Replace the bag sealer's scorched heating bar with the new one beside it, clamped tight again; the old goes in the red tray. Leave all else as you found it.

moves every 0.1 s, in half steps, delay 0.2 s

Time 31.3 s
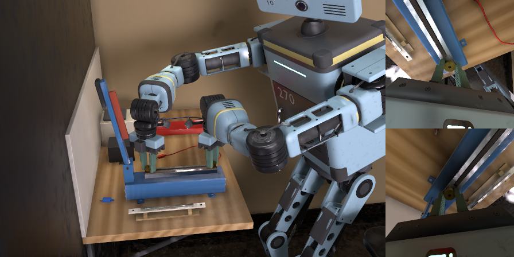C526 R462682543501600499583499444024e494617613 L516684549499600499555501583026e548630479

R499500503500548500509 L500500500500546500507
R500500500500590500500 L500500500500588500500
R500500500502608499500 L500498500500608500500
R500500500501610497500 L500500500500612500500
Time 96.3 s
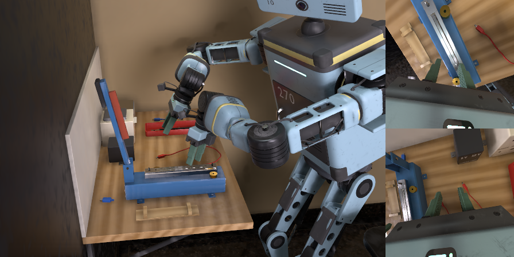C526 R473669587454589494483498599039e507621667 L502678544476597496565519573042e548624475

R492510447526444484500 L548506494493570475500
R493510444528440483500 L546504495497566477500
R494510446525436482503 L538504496498554481500
R494510446522436481500 L525504498501538487500
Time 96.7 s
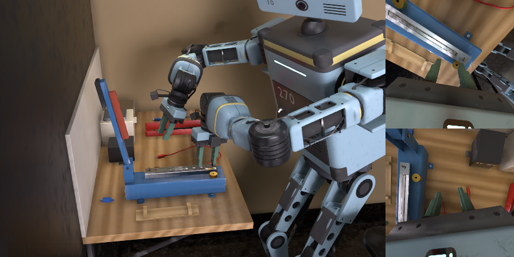C526 R471670577466594496447485583039e501620656 L513679542493600498595507529042e548622473

R491510445521436482500 L513502499501520493500
R493510444518434481500
R494510446513434481500 L502500499
R492508447512434482500 L500500500500500500500
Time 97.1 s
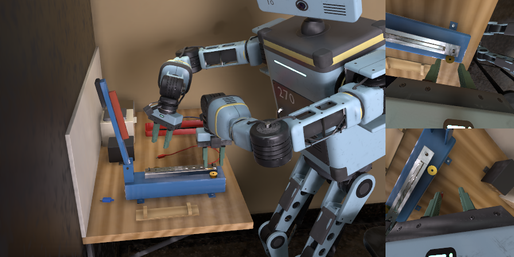C526 R470673565482598498412485545042e496619642 L516680542500600499599500511042e549622472

R493510449509436481500
R494512452505442482500
R495516465503456488500
R498520481501476493500
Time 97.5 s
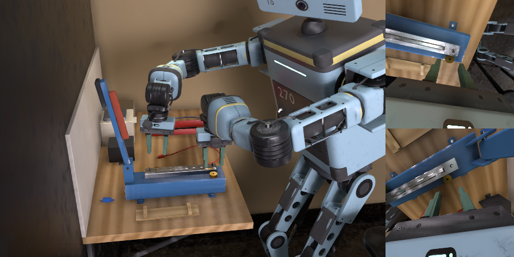C526 R468674555496600499400496505042e494619631 L516679542500600499599500511042e549622472

R499520494
R497510499498498501500
R500502500
hold
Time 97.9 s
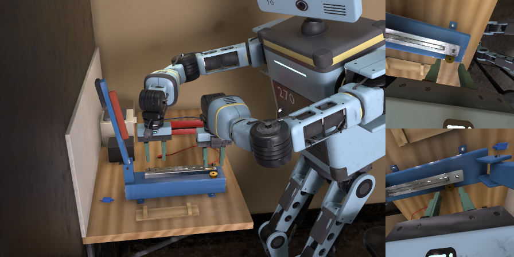C526 R468678551501600500401501489042e494620624 L516680542500600499599500511042e549622472

hold
R498514501 L500512500
R500528500502500499497 L500528500500500500497
R503538501 L502540499
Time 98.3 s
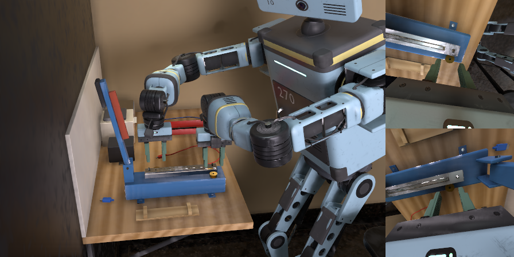C526 R468678551500600499401500488042e494620624 L516680542500600499599500511042e549622472

R500540500 L502540499
R500536500 L500534500
R500524500 L501524502
R500512500 L500512500
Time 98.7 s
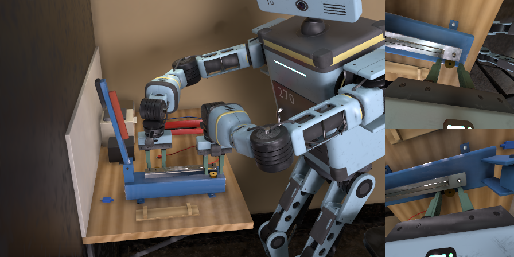C526 R468687551501600500401501488039e495624623 L517688542500600499599500511039e549625472

R500506500500500500461 L500506500500500500461
hold
hold
hold
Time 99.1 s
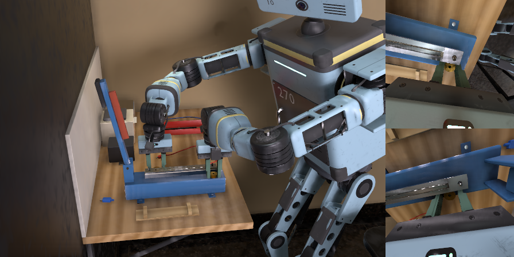C526 R468689551501600500401501488026e495625623 L517690542500600499599500511024e550627473

R500498500
R500484500 L500496500
R500468500 L500490500
R500454500500498500500 L500478500
R500450500500490500500 L500472500
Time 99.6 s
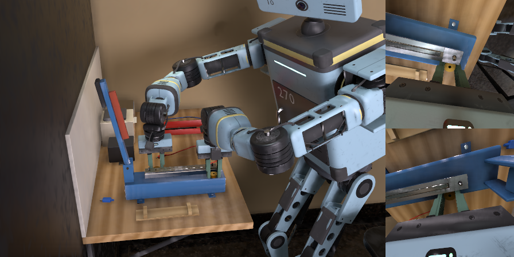C526 R468687551501600500401501488026e495624623 L517690542500600499599500511024e550627473

R498462496500468500500 L500468500
R498478495500446500500 L500468500
R495490493500434500500 L498470501500496500500
R495494493500428500500 L499474503500490500500
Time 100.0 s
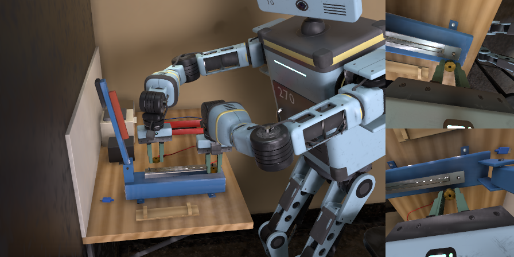C526 R468678551500600500403500477026e494620624 L517685542500600499599500511024e549624472

R495496493500426500500 L500482504500480500500
R495498493500428500500 L499488507500470500500
R495498493500428500500 L500492509500464500500
R494498492500428500500 L500496509500462500500
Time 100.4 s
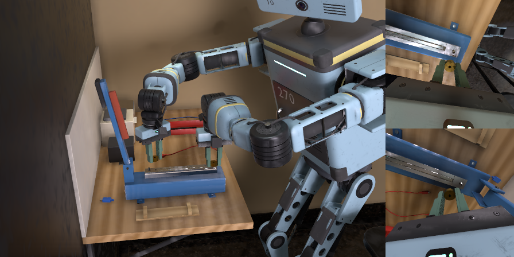C526 R467677549500600500427500432026e493618622 L517679542500600499598500519024e548622472

R494498492500426500500 L498498510500462500500
R496498491500426500500 L499498512500462500500
R495498489500426500500 L499498513500460500500
R493500490500426500500 L499498513500462500500
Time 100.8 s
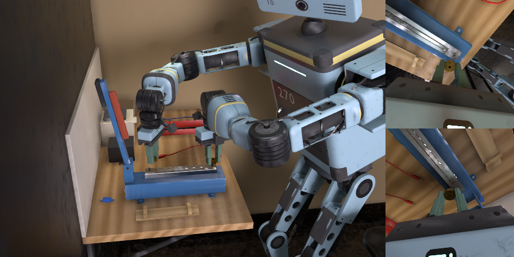C526 R465676548500600500480500402026e493617619 L516678545500600499587501549024e548623475

R492500492500426500500 L499498512500464500500
R494500492500426500500 L499500512500464500500
R493500490500426500500 L500502511500468500500
R493500490500428500500 L500502509500476500500
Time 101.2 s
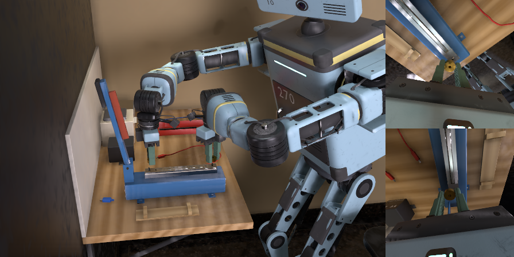C526 R464676546500600500535500406026e493616617 L516678547500600499570501572024e547624477

R493500490500436500500 L499504507500484500500
R494502492500446500500 L500508504500488500500
R498508495500466500500 L501510502
R499514498500484500500 L500510500
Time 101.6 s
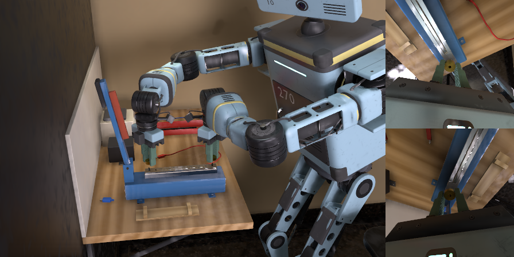C526 R463676543500600500576499435026e493615614 L516678549500600499557501582024e547626479

R500512500500494500500
hold
hold
hold
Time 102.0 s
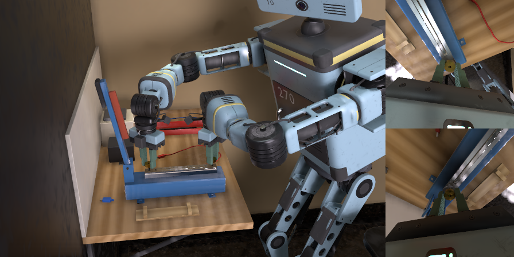C526 R462679543500600500583499445026e494616613 L516680549500600499555501583024e547627479

R501502502 L499502498
R501506502 L499506498
R500510500 L502510499
R500512500 L502510499
R500510500 L500510500
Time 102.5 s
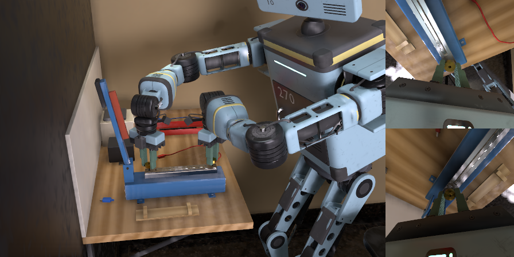C526 R462679543500600500583499444026e494617614 L516681549500600499555501583024e547627479

R500508500 L500508500
R500506500500506500500 L500506500500508500500
R500502500500546500500 L500502500500546500500
R500502500500588500500 L500502500500588500500
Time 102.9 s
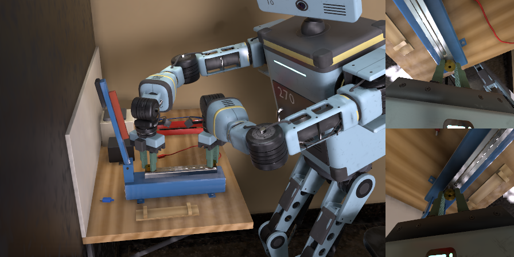C526 R462681543500600500582500443025e494618613 L516683549500600499557501582024e548628479

R500502500500606500500 L500502500500606500500
R500502500500612500500 L500502500500610500500
R500502500500612500500 L500502500500612500500
R498502501500612500500 L500502500500612500500
